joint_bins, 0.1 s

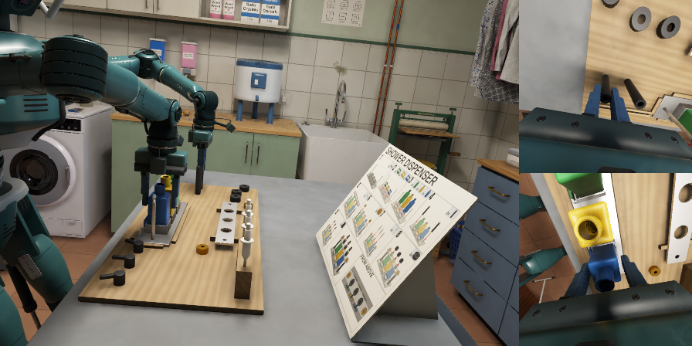R joints 101 26 -110 107 -84 73 -12, 410 -71 91, -1 -1 -100, 100 0 -1, 55. L joints 106 55 -119 100 -83 73 39, 466 295 87, 0 0 -100, -4 -100 0, 17. Torso joints 422. Base. Camera 590 -981 426, 5 96 -26, 99 -2 10

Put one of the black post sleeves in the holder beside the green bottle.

128 128 128 128 128 128 128 127 129 128 129 128 129 130 128 0 128 128 128 128
